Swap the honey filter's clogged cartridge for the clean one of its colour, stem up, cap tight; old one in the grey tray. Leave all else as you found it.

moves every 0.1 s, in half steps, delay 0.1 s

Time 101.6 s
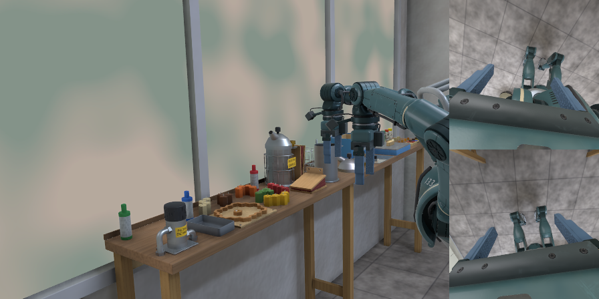C509 R584567595500600501550500587110e653526624 L587566521500600500549500587110e606531451

hold
R500496500 L500496500
R500488500e500488500 L500486500e500488500
R500474500e500472500 L500474500e500472500
R500462500e500460500 L500462500e500460500
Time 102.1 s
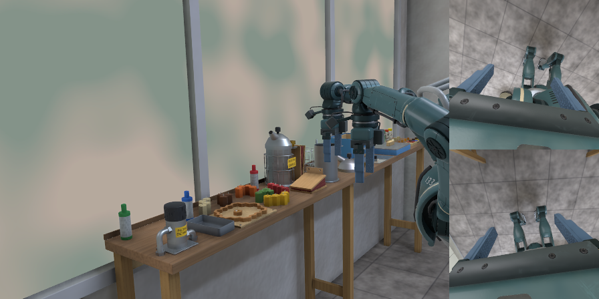C509 R584564595500600501550500587110e653524624 L587563521500600500549500587110e606528452

R500452500e500456498 L500452500e500456502
R500446500e500456496 L500446500e502454502
R500450500e500456498 L500450500e502456502
R500454500e500458500 L500456500e500456500
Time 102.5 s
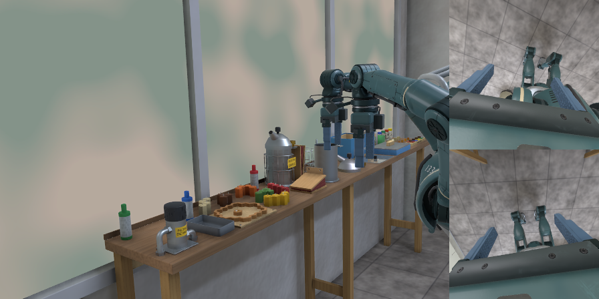C509 R584553595500600501550500587110e653515623 L587552521500600500549500587110e607519452

R500458500e500458500 L500458500e500458500
R500460500e500458502 L500460500e500458500
R500460500e500458502 L500460500e500458500
R500458500e500458500 L500458500e500458500
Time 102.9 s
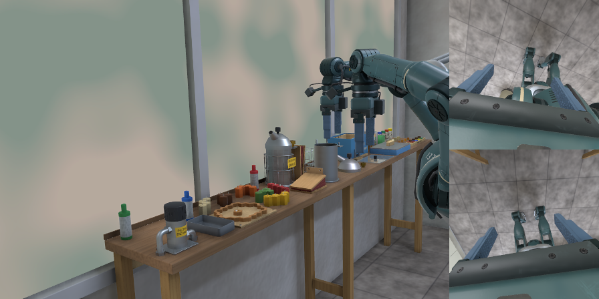C509 R584544595500600501550500587110e653506623 L587543521500600500549500587110e607510452

R500460500e500458500 L500460500e500460498
R500460500e500458500 L500458500e500458500
R500458500e500458500 L500458500e500458500
R500458500e500458500 L500458500e500458500
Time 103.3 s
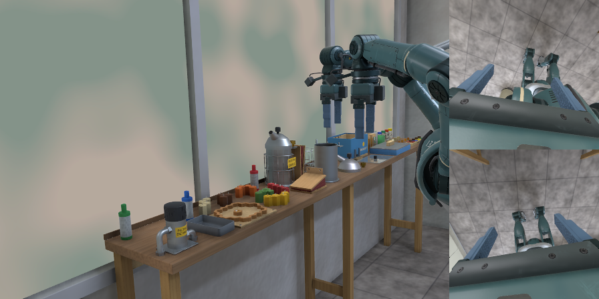C509 R584535595500600501550500587110e653497623 L587534521500600500549500587110e607501452

R500460500e500458500 L500460500e500458500
R500460500e500458502 L500462500e498458498
R500466500e500458504 L500466500e498460496
R500478500e500466504 L500478500e498470496
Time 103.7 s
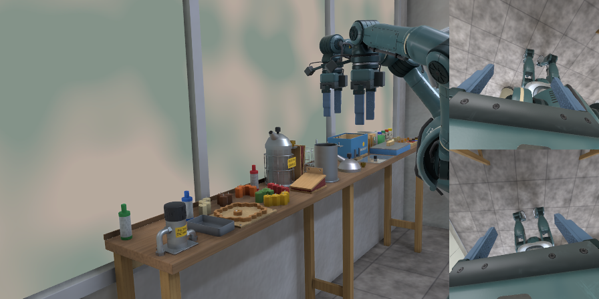C509 R584528595500600501550500587110e653488624 L587528521500600500549500587110e606493452

hold
L500498500
hold
hold
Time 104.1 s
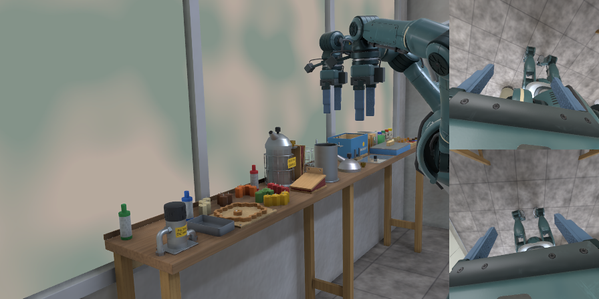C509 R584528595500600501550500587110e653486624 L587526521500600500549500587110e606491451

hold
hold
B504502501
B511506504
B520512506
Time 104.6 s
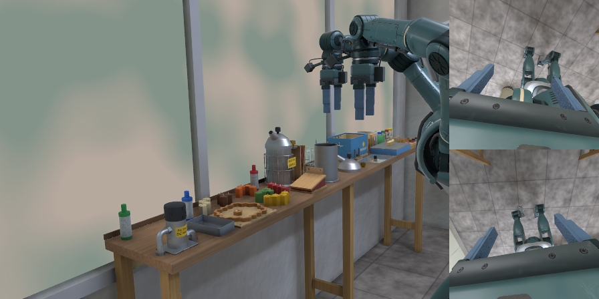C509 R583527594499600501549500587110e651486624 L586526521500600500549500587110e605491451

B527516508
B534520510
B540524513
B546527515
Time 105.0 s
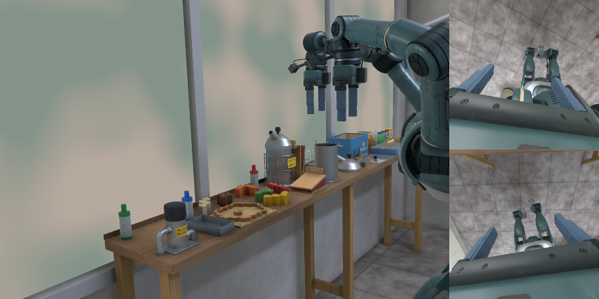C509 R566527591500600501547500588110e633486623 L571526518500600500546500589110e592491449

B551530516
B555533517
B558535519
B561536520
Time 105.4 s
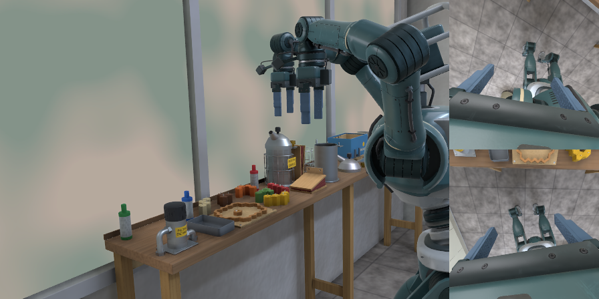C509 R537527586500600501542500591110e603486620 L545526512500600500542500591110e570491445

B563537520
B563538520
B562538520
B561537520
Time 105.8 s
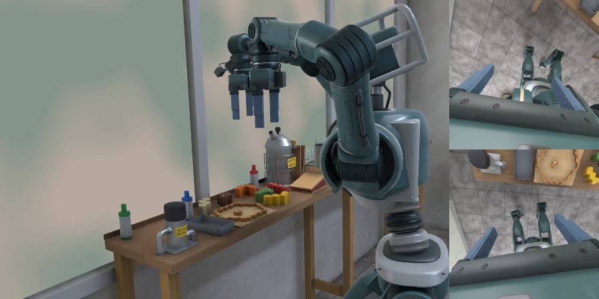C509 R504527577500600500537500593110e568486615 L517526504500600500537500593110e546491438

B559536519
B557534518
B552531516
B547527515
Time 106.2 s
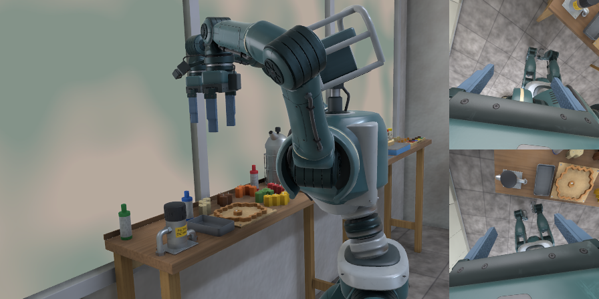C509 R471528566500600501532499595110e536486609 L488527494500600500531500595110e523491431

B541524513
B535521511
B529517509
B522513507
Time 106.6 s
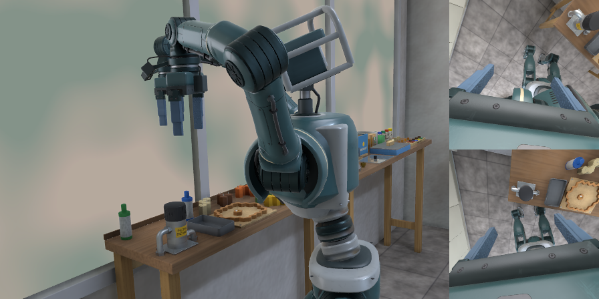C509 R454528559500600501529499596110e516486604 L474527488500600500528500596110e510491426

B514508504
hold
hold
hold
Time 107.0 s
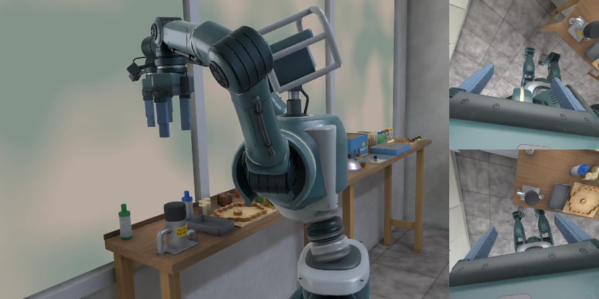C509 R452527558500600501528500596110e512486603 L471526487500600500528500596110e506491424

hold
hold
hold
hold
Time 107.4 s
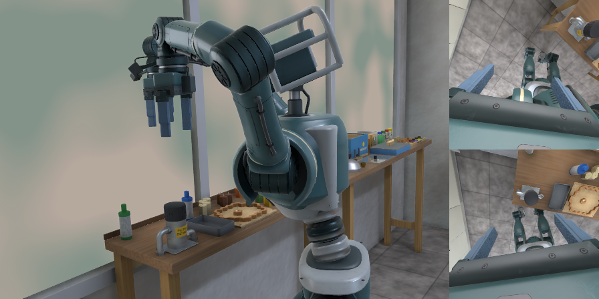C509 R452527558500600500528500596110e512486603 L472526487500600500528500596110e506491424

E499501
E484510
E456527
E421547
E395563
E385568
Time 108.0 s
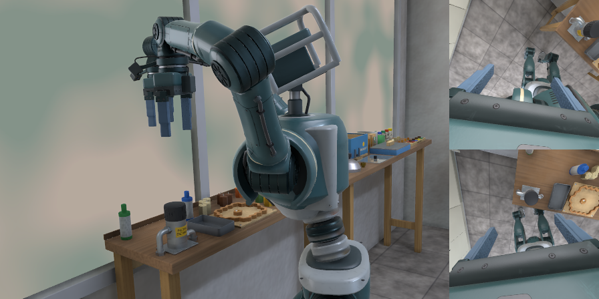C509 R452527558500600500528500596110e512486603 L472526487500600500528500596110e506491424

E396562
E425545
hold
hold
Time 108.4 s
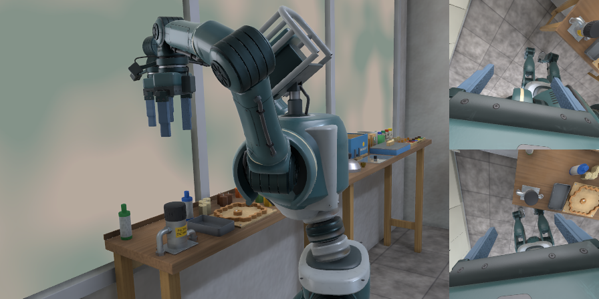C509 R452527558500600500528500596110e512486603 L471526487500600500528500596110e506491424

hold
hold
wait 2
R501502502
R505506509
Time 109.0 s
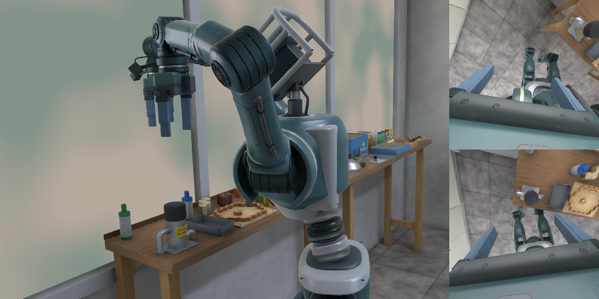C509 R452528559500600501528500596110e512486603 L471526487500600500528500596110e506491424

R509514520
R516526541
R524540560
R532552578e540510576
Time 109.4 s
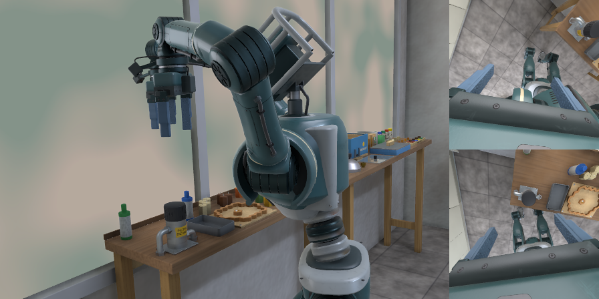C509 R455533566500600501528499596110e515487612 L471526487500600500528500596110e506491424

R538560589e548514581
R541562594e551522584
R541564594e550530582
R541564594e552536576
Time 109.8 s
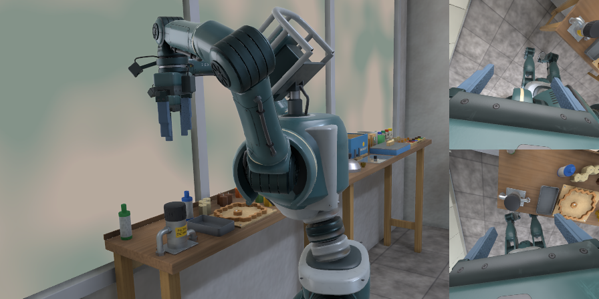C509 R462544583499600500528500596110e525492629 L472526487500600500528500596110e506491424

R540564592e548552581
R540562592e546564582
R538562593
R535556583e547568563
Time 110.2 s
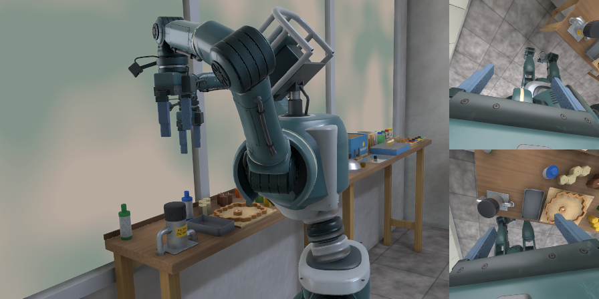C509 R471559605499600500528500596110e536504645 L471526487500600500528500596110e506491424

R530548570e542564550
R521534550
R512520530
R507508512
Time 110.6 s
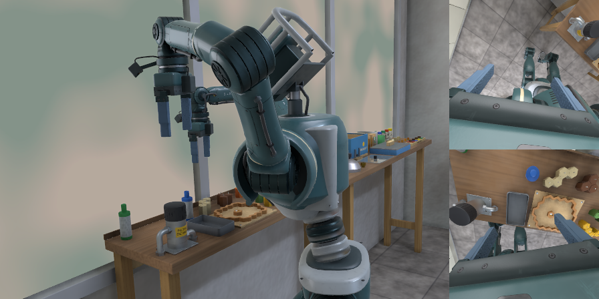C509 R476566616500600500529500596110e542514653 L472526487500600500528500596110e506491424

hold
R500500500
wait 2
L499500498
L496500493503498501500
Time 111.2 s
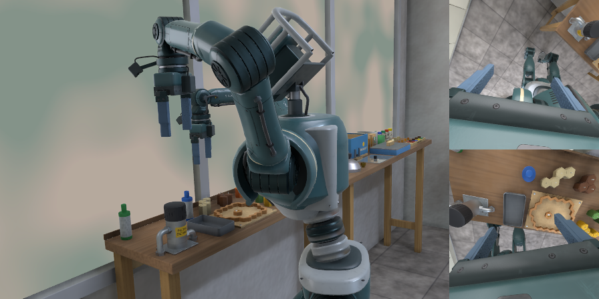C509 R476567617500600501529499596110e543514653 L471526487500600500528500596110e506491424

L494498485505494502500
L492498477508492502500e513516479
L488498470510492501500e518520474
L484500463513490502500e518528467
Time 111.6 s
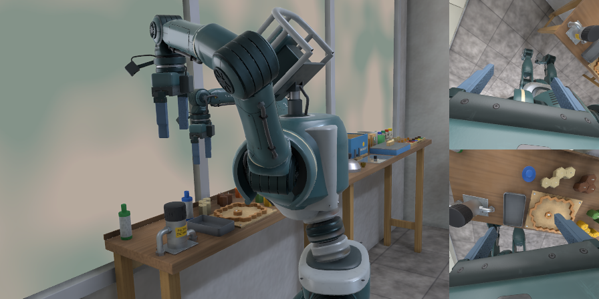C509 R476566617500600501529499596110e543514653 L470526483499600505523495597110e508494420

L481502458517488502500e517538461
L481506453520488503500e518546458
L479510450522488502500e515554457
L479516450521488500500e511560457
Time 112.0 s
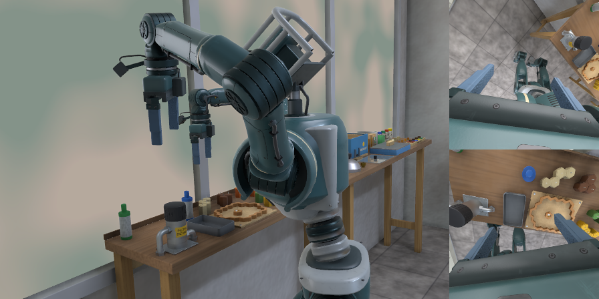C509 R476567617500600501529499596110e543514653 L465528472496598521514480597110e512504412

L477522451522488499500e506568458
L476530456524492498500e500576459
L473538465526496497500e491582464
L470544475528498496500e479588471
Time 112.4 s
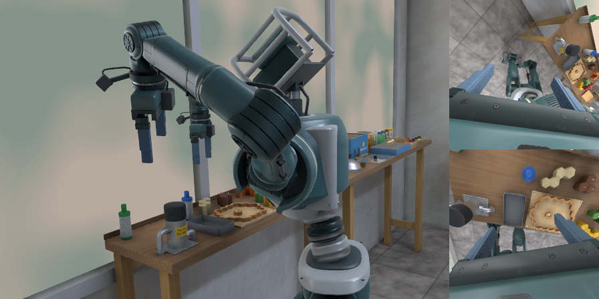C509 R476566617500600501528499596110e543514653 L460534464497592538509462592110e512520403

L468548488525502495500e471588477
L467552502522508495500e460588486
L467552519520512495500e450580496
L468552536518518495500e439576506
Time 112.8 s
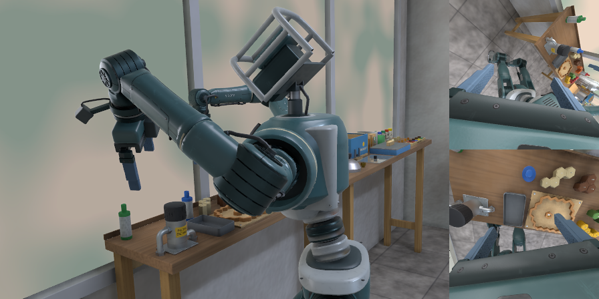C509 R476567617500600501529499596110e543514653 L454544465502586552512448585110e504538400

L469548552514522497500e429568517
Re502496499 L473546566510524497500e422558528
L477538577504528500500e415542536
L482532590499532503500e406528548
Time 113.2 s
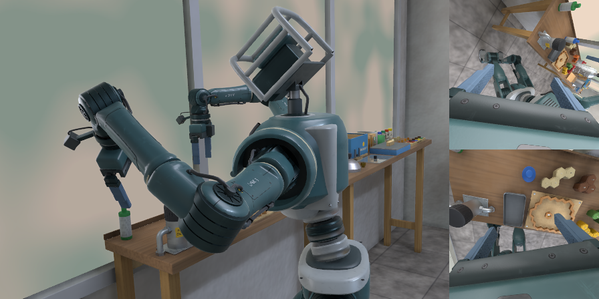C509 R476566617500600501529499596110e543513653 L448553480515581556528442577110e488550405

L486528597496534505500e410510552
L493524591492532507500e419496557
L499520588487532510500e422482562
Re500496500 L503516583484530511500e430470564
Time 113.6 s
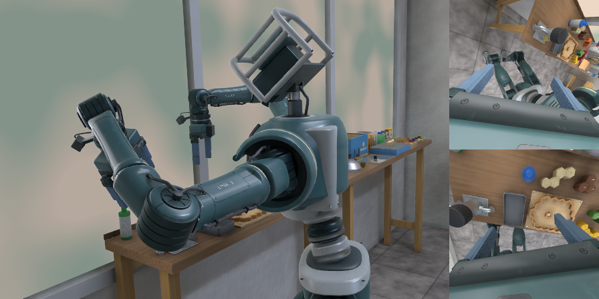C509 R476566617500600501528499596110e543513653 L447558497522585547546448572110e470550417

L504514578481528515500e440458565
L507514570479526516500e451454560
L508512560478524517500e458450560
L507512549476522518500e466448558
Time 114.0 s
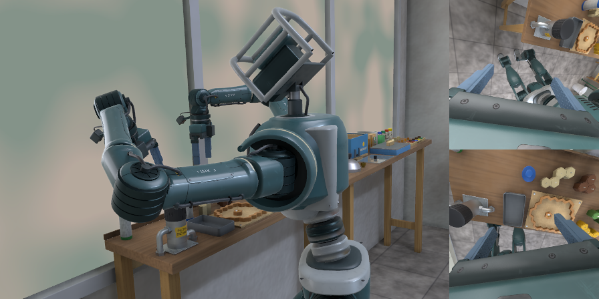C509 R476566617500600501529499596110e543513653 L448561513518595526566468568110e459540430

L504512539477520520500e476446552
L501508531478516519500e483448548
L500506525479512516500e489450543
L499506519483510514500e494456538
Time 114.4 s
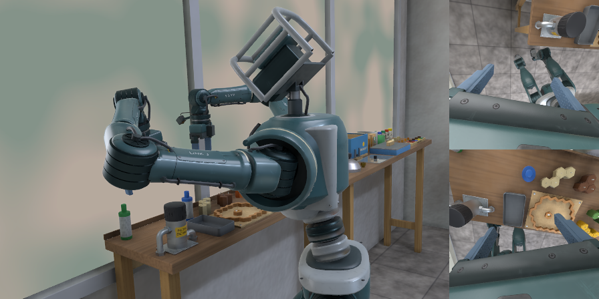C509 R476567617500600501529499596110e543513653 L448563519508599509576488564110e455530441

L499506514484508513500e496466530
L499504510488506511500e498474524
L497502506491504509500e501478518
L497500504494504506500
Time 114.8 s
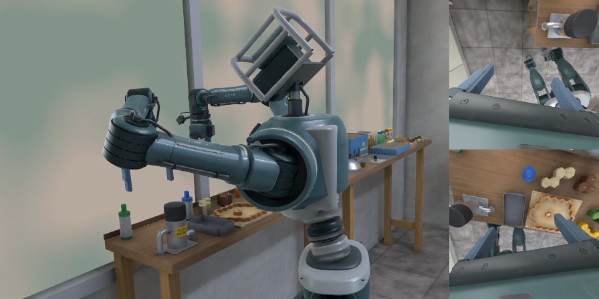C509 R476567617500600501529499596110e543513653 L448564521501600501579498561110e454523446

hold
hold
hold
L502504512500502500479
L505508529500506500500
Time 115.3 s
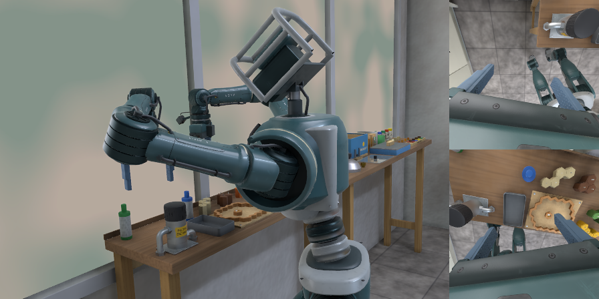C509 R476566617500600501529499596110e543513653 L448564522500600500580500560107e454523448

L511516556500512500500
L513522577500518500500
L519526595500522500500e481496589
L521530603500526500500e484498598
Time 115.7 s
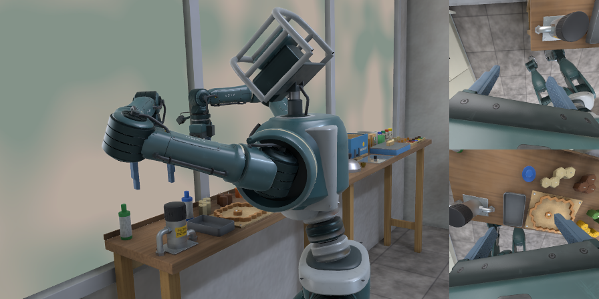C509 R476566617500600501529499596110e543513653 L450568536500600499587500550089e450523462

L520534606503528501500e488508601
L518540602503528501500e493516598
L517552591500526500500
L514560579500524500500
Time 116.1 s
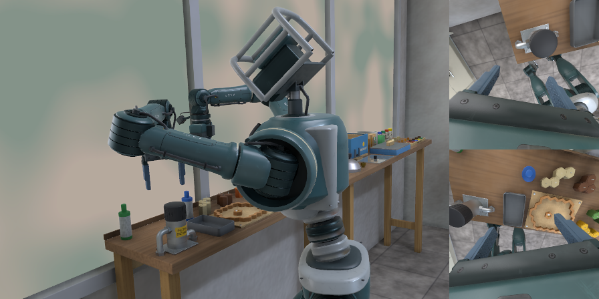C509 R476567617500600501529499596110e543513653 L454576557500600499595500532089e449525482

L511570556502522499500
L506576536503518501500
L503576514501512502500
L500566504501508502500
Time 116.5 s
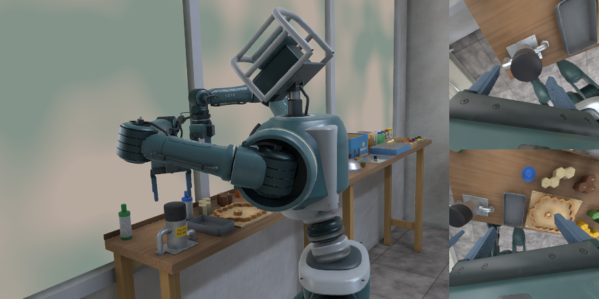C509 R476566617500600501529499596110e543513653 L456589565500600500598500520089e448533491

L500548500
L500530500
L502514499
L500504500
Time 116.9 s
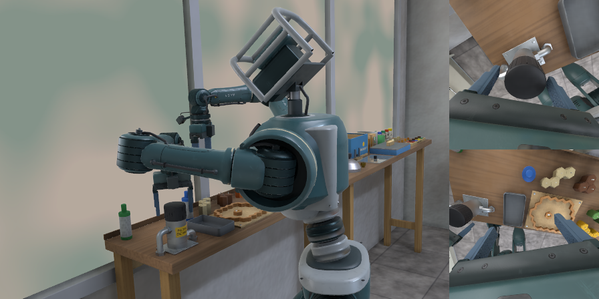C509 R476566617500600501529499596110e543513653 L456599565500600500598500518089e447537491

hold
hold
L501502502500500500470
L500504504
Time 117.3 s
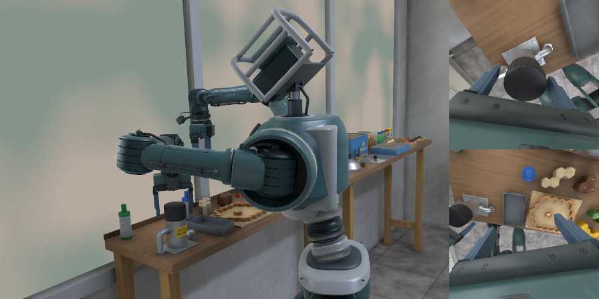C509 R476566617500600501529499596110e543513653 L456599566500600500598500518082e447537491

hold
L501500502500496500500
L500500500499478498500
L498500501499452498500
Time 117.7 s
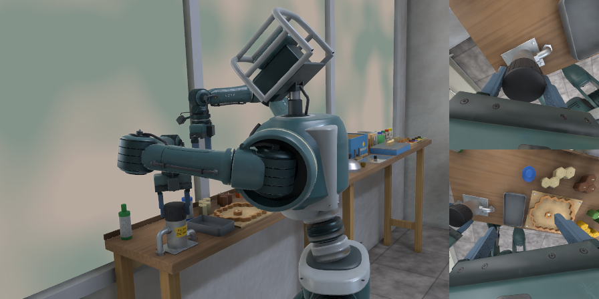C509 R476566617500600501529499596110e543513653 L456599566500600500596500527065e447538492

L498500501499418498500e503484501
L500500500499390498500
L500500500499376498490
L500500500498374497500
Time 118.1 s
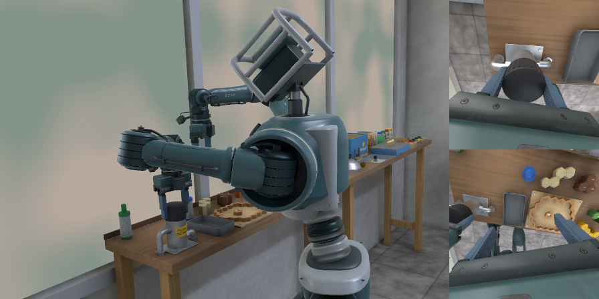C509 R476566617500600501529499596110e543513653 L456599566499600500560500580065e448535492

L501500502500374496500
L501500502500374496500
L501500502500376496500e504484503
L502500503500376496500
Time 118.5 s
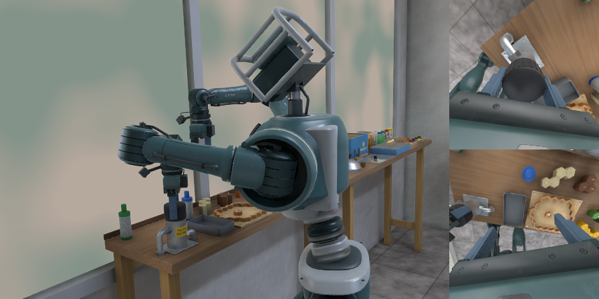C509 R476566617500600501529499596110e543513653 L456599566498600500476500597065e449532492

L502500503502374495500
L502500503502374495500
L502500503502376495500e505482502
L501500506502376495500
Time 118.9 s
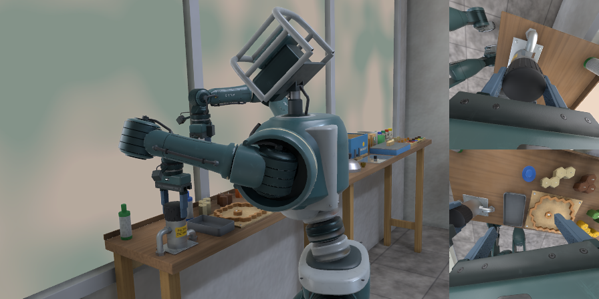C509 R476566617500600501529499596110e543513653 L456599565498600499405499532065e450528493

L501500506503376496500
L501500506504374495500
L501500506504374495500
L499500507504374495500e508476502
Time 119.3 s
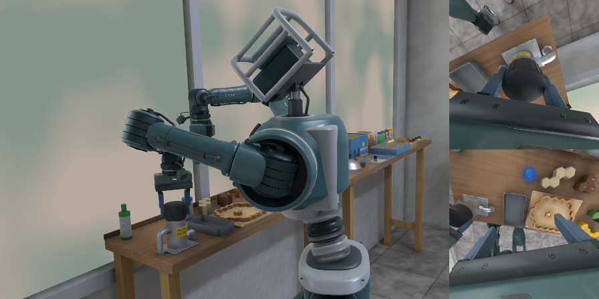C509 R476566617500600501529499596110e543513653 L456599565499600498410498456065e451524494

L499500507505376497500
L499500507505376497500
L499500507503374498500
L498500505503374498500
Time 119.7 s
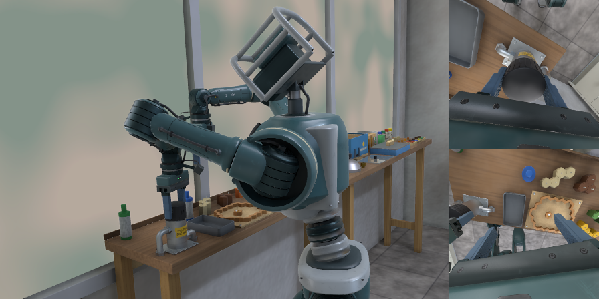C509 R476566617500600501529499596110e543513653 L456599565500600498489498401065e454518496

L498500505503376498500e517470506
L498500505503376498500
L498500505502374499500
L500500504502378499500
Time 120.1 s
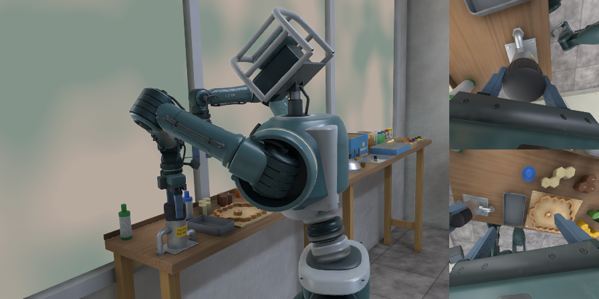C509 R476566617500600501529499596110e543513653 L456598566500600499570499429065e458512499

L500500504503400501500
L499500503502428499500
L499500503502460499500
hold
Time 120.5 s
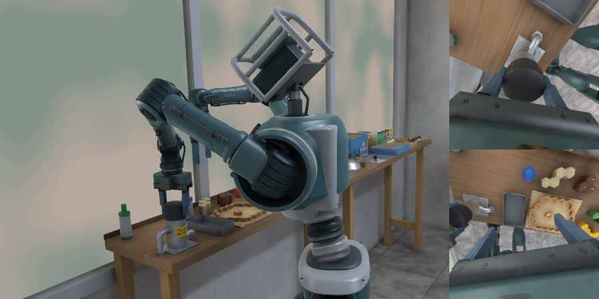C509 R476566617500600501529499596110e543513653 L456598566500600499594500465065e461508500

hold
hold
L499500503503522501510
L499500503503548501509
L500500500501584502500
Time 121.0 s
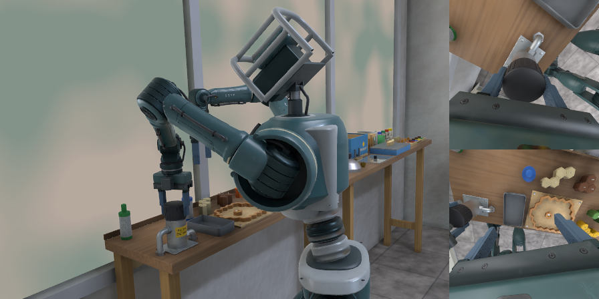C509 R476566617500600501529499596110e543513653 L456598566500600500588500452074e460509500

L500500500501610502500
L500500500501622502500
L500500500503624501500
L500500500501624502500
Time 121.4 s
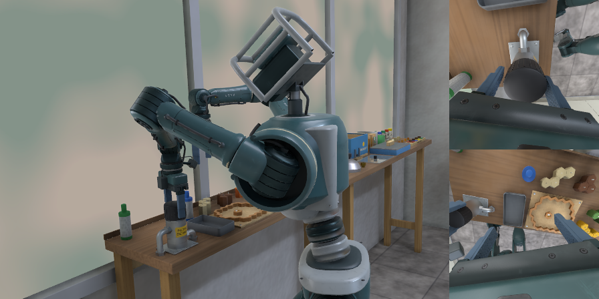C509 R476566617500600501529499596110e543513653 L456598566500600500535500406074e456515497

L499502498501624502500
L499502498501624502500
L500500500501624502500
L500500500501624502500e491520496
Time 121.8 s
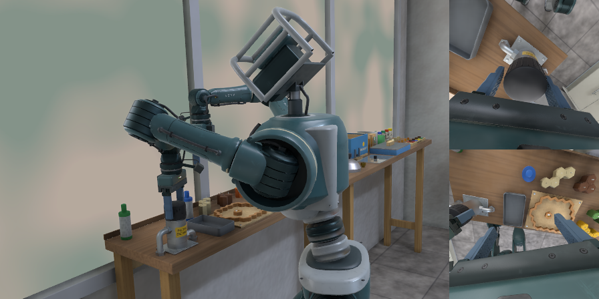C509 R476566617500600501529499596110e543513653 L456598566500600500450500414074e452521494

L500500500501624502500
L500500500501624502500
L500500500500624500500
L500500500500626500500
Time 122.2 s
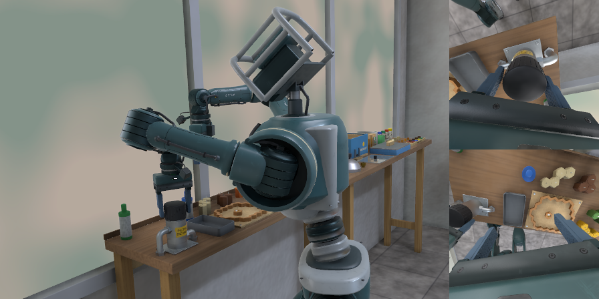C509 R476566617500600501529499596110e543513653 L456598566500600500401500485074e450526493

L500500500501624502500
L500500500503624501500e494516494
L499500498501624502500
L499500498501626502500
